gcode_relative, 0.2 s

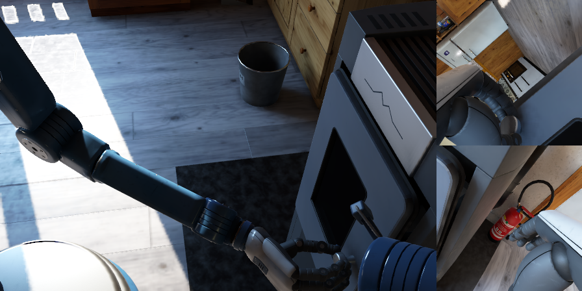R 780 -294 791, 0 0 -100, 100 0 0, 136, tips 21 -15 175, 30 148 177, 6 149 178, -18 150 173, -40 147 146. L 757 -98 612, 100 1 -1, -1 99 13, 29, tips 17 -40 176, 30 -88 177, 6 -92 178, -18 -84 173, -39 -87 155. Camera 432 -455 1431, 12 66 -74, 99 -16 2

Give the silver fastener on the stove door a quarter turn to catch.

T2 G91 G1 X0.0 Y-0.9 Z-0.7 A-4.9 B-0.2 C0.0 S13.7
